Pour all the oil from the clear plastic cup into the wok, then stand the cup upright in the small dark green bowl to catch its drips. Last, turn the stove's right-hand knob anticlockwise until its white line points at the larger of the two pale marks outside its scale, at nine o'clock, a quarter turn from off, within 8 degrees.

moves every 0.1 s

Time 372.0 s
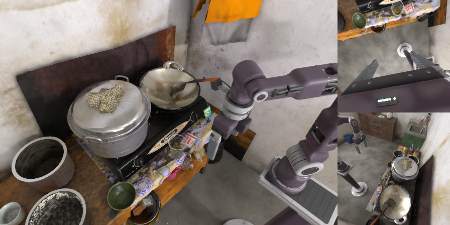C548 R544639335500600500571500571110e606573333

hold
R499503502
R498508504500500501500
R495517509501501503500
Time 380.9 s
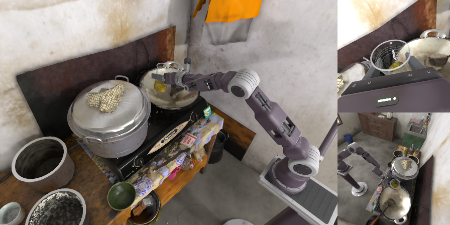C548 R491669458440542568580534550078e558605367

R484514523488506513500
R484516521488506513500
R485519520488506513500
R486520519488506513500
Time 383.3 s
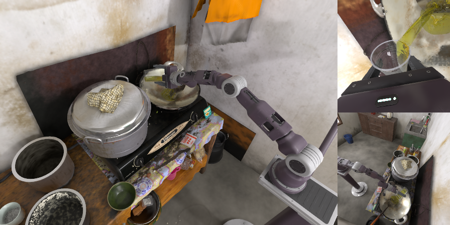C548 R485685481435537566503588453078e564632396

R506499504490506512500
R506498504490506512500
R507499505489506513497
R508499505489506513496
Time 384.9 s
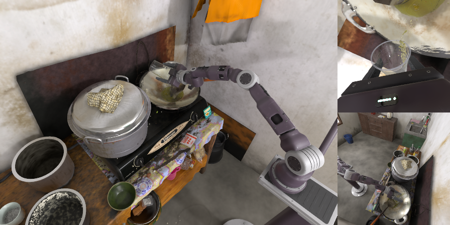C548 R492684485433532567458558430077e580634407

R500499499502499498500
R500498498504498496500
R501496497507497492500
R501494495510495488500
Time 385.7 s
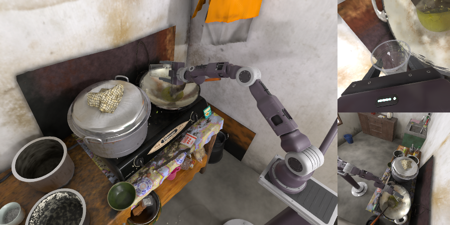C548 R493678480433536565501588452077e576624401

R502487488523487473500
R504486487524487474500
R506486481524486474500
R508487476524485474500
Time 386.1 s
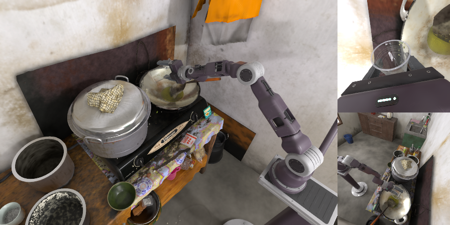C548 R494672473435539565544589490077e573614392

R509488472523485475500
R510488470523485475500
R511487470523485475500
R510488469523485475500e495476466
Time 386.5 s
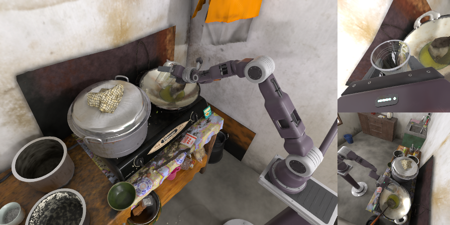C548 R499666460435541564571563531077e573602382

R508493462524484475500
R506499453523484477500
R503505444520485480500
R501510438517486483500
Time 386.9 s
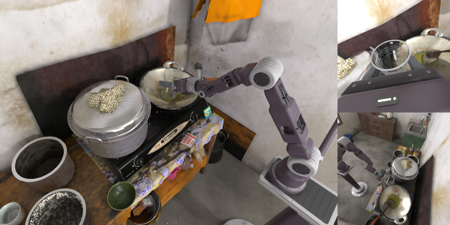C548 R501666439434542563574523563077e571593366

R499514436514487486500
R498517436511489489500
R495520437507491493500
R491524437504493496500
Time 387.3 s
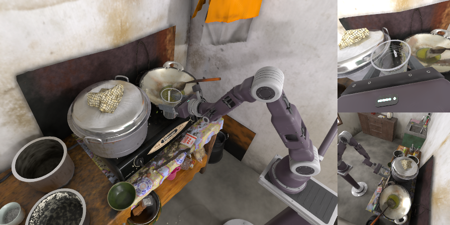C548 R500674411431542559565502576077e566591351

R487527438502494498500
R484528441501495499500
R480530443500495500500
R477531445499495500500
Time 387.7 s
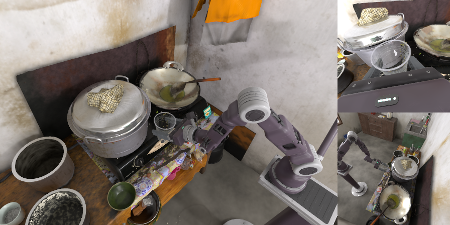C548 R492686386427542554560500580077e556598339

R472530448499494500500
R467530450499494500500
R464530453499494500500
R462530456500494499500
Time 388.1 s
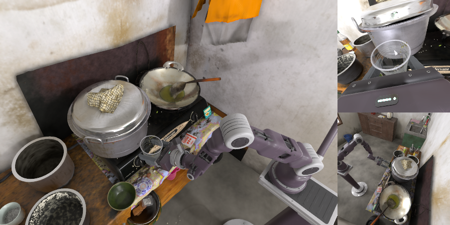C548 R478699366423542548553500585077e546610327

R459530458500493500500e483532484
R457530457499493500500e483534492
R459528460499493500500e485534494
R460527462499493500500e486535499
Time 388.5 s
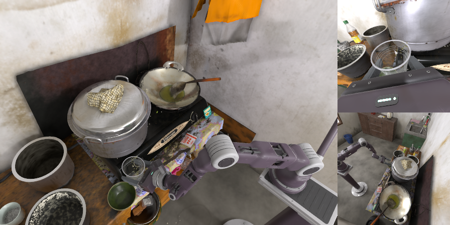C548 R460712348419542541545500589077e538625321

R465524466500494500500e488532500
R473518474500495500500
R481512482499495500500
R488507489
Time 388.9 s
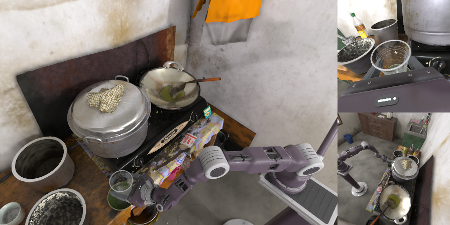C548 R449719338417542536540500592077e535637320

R494503496
hold
R500500501
hold
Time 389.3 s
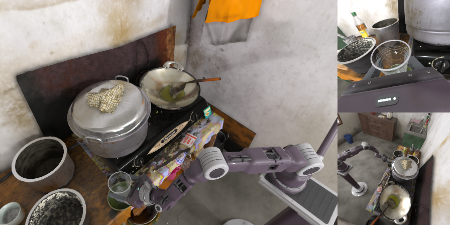C548 R448720337417542535539500592077e534638320

R500501500
R499504500
R497509501
R495519503
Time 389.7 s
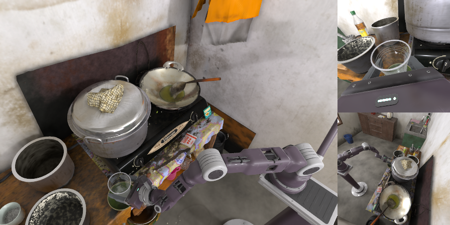C548 R447723337417542536539500592077e534641320

R493526503
R494530502
R497529501
R499523501
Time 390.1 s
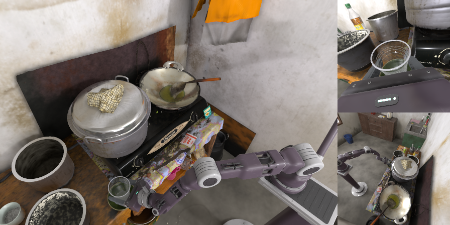C548 R445735338417542536540500592077e532653320

R500517500
R500513500
R500509500500500500523
R500504500
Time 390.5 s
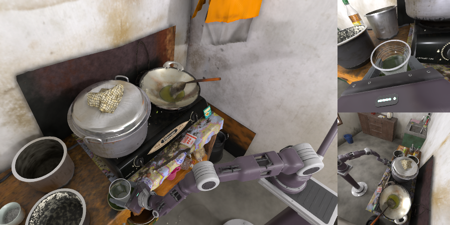C548 R445740338417542536539500592077e532659320

hold
hold
hold
hold
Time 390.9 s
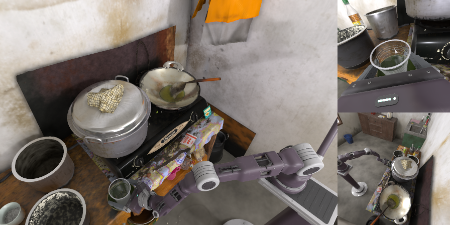C548 R445740338417542536539500592100e532659320

R500500500
hold
hold
R505497498
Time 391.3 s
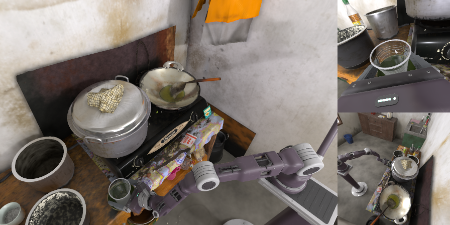C548 R446740338417542536539500592100e532659320

R512494495
R522489491e500479500
R531485488e501473502
R535482485e502472503
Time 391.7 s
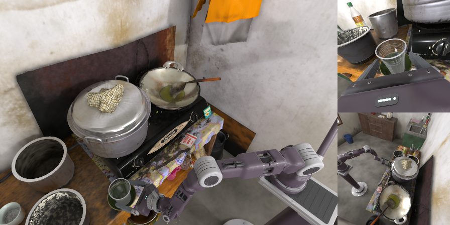C548 R456735334417543535539500592100e533651319

R536482487500500500497e503474500
R537486501501501500496e503478501
R536491517501503500500
R533498532501505499497
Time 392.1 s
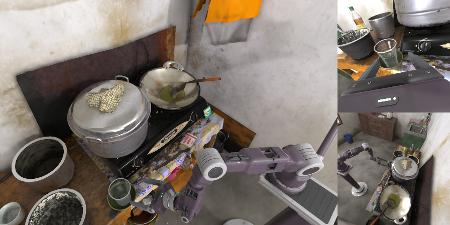C548 R472729336417543537541500591092e534641321

R530503543501505499500
R529504548501505499497
R529504549501505499500
R529504548500505499497
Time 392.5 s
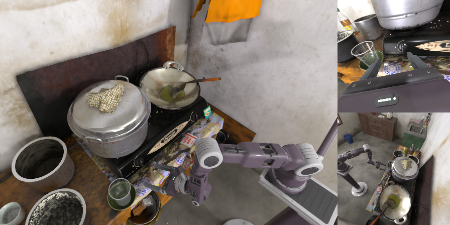C548 R485731356421544543547498589086e533640329

R530504547500505500500
R531504547501506500497
R530504545501505499500e500509531
R530504546500505499497
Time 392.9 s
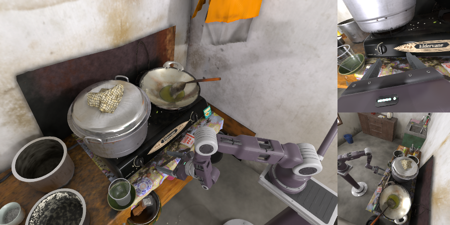C548 R498733376424544548553498585080e533643342

R531504546500505500500
R532503545501505500497
R532503545501505500500
R532503545500505501497
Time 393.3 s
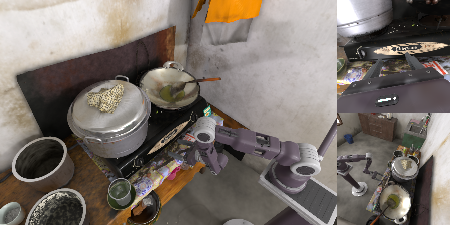C548 R512734396427544553558498581074e535648357

R532502544500505501500
R533502544501505501497
R533502543501505501500
R534502544500505501497
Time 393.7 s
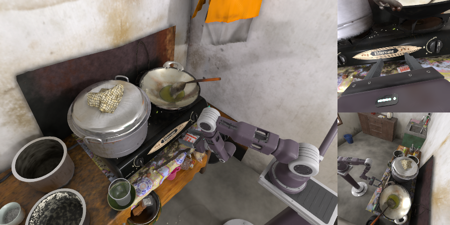C548 R527735415430542558564499577068e540653372

R534502543500505501500
R534501542501505501497
R535501542501504501500
R533501540501504501497
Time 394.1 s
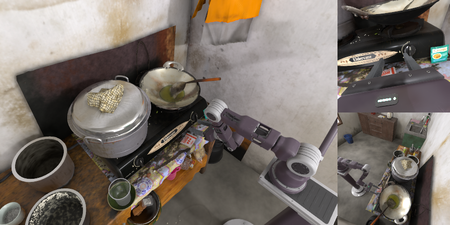C548 R542735433433541562568500573062e550656387

R529501535501504501500e520508523
R521501525501503501497e514506515
R513500515e509504509
R506500507500501500500
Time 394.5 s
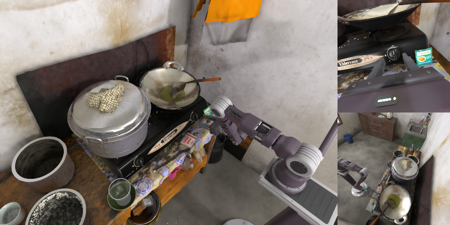C548 R550736442435539565570500571060e557659395

hold
hold
R500500500
R500500501500500500489
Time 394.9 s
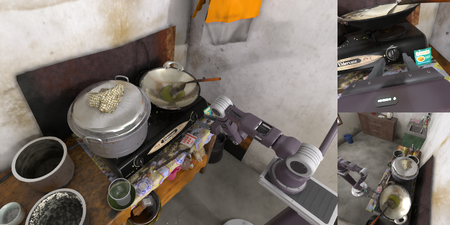C548 R550736443435539565571500571060e557659395

R497502503
R493503506500500500473
R490505509
R489506511500500500492
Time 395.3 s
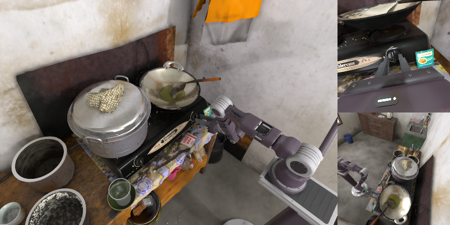C548 R547738446435539565571500571025e557659395

R490505510
R492504508
hold
R499501501
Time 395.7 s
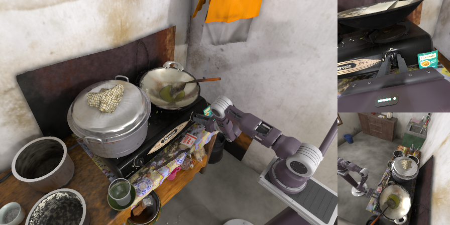C548 R544739449435539565571500571024e557659395

hold
R499500500500501500476
hold
R500500501500500500500
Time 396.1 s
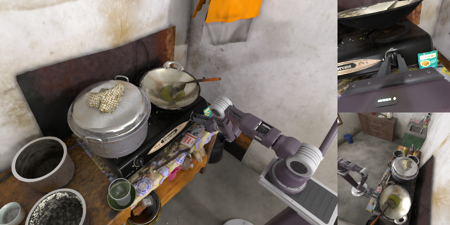C548 R544739448435539565571500570024e557659395

hold
hold
hold
hold
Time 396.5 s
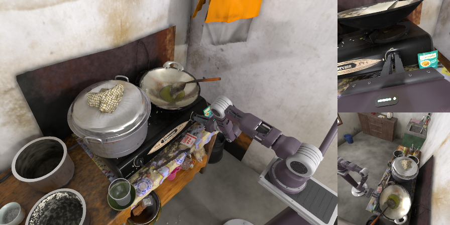C548 R544739448435539565571500571011e557659395

hold
hold
hold
R500501501505497495500
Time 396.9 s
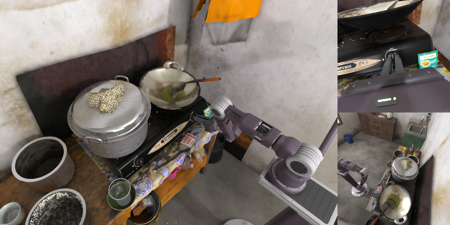C548 R544739448435539565570499571011e557659395

R500501501510494490500
R500501501518489482500
R500501501525485475500
R500501501530483471500e480526472
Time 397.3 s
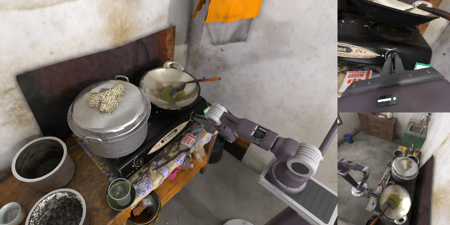C548 R544739449435539565551459576011e552664389

R500501501532481469500e481531469
R500501501533480467500
R500501501533480468500
R500501501530482470500
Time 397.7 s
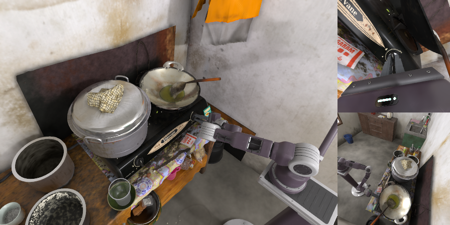C548 R544739449435539565501415552011e545677376

R500501501526484474500
R500501501519489481500e499516488
R500501501511493489500e500503498
R500501501505497494500e500499501
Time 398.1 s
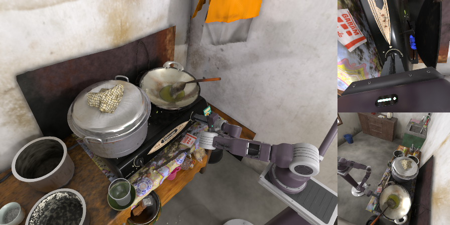C548 R544739449435539565474408529011e544684371

Re500499501
hold
R500501501500500499500
R500500500500500500500
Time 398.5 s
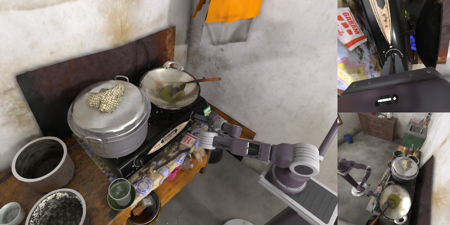C548 R544739449435539565473408528011e544684371

hold
hold
hold
R500500500500500500522
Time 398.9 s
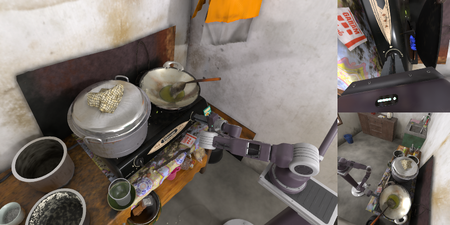C548 R544739449435539565473408528011e544684371

hold
hold
hold
R500500500500500500504
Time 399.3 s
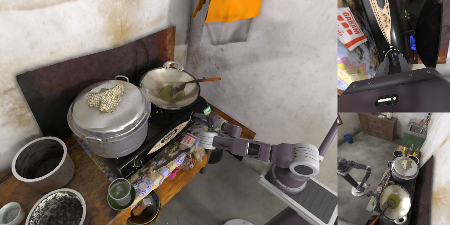C548 R544739449435539565473408528037e544684371

R503499498
R506497494500500499511
R512494488
R518490483499500499513
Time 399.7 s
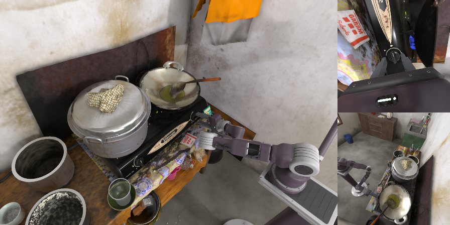C548 R548737445436540565472408528058e544684370

R522488479498500498500
R522488478497499497505
R518490482497499497500
R512494489498500498500
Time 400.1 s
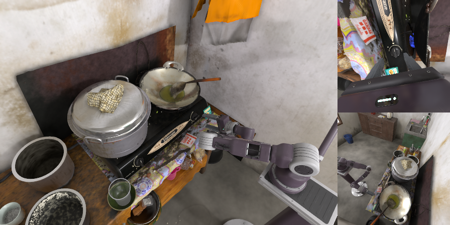C548 R556732436437545564468411532066e544684370

R505497494
hold
R500500500
hold
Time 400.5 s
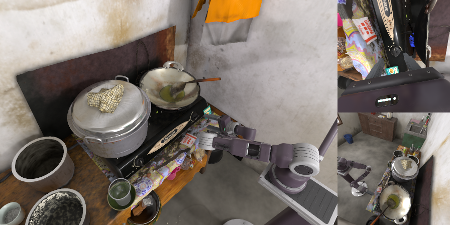C548 R557732435437545564468411532066e544684370

hold
hold
hold
hold
